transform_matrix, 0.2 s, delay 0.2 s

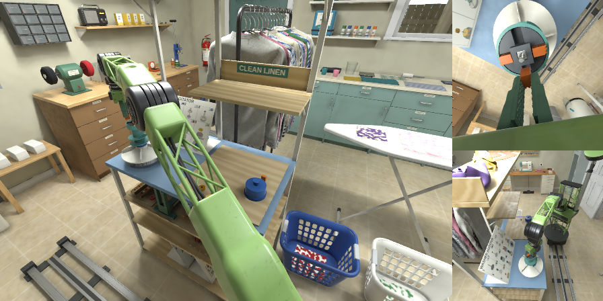R 1055 358 257, 0 0 -100, -100 1 0, 13. Base. Head -17 33. Camera 25 169 667, 80 -25 -55, -29 -96 0
matrix: -0.012 -1.000 -0.003 1.055 -1.000 0.012 0.002 0.358 -0.002 0.004 -1.000 0.257; gripper: 0.013
base: 0.000 0.000 0.000
head: -0.298 0.578

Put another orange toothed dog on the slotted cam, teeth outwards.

matrix: -0.011 -1.000 -0.004 1.056 -1.000 0.011 0.002 0.358 -0.002 0.004 -1.000 0.250; gripper: 0.000
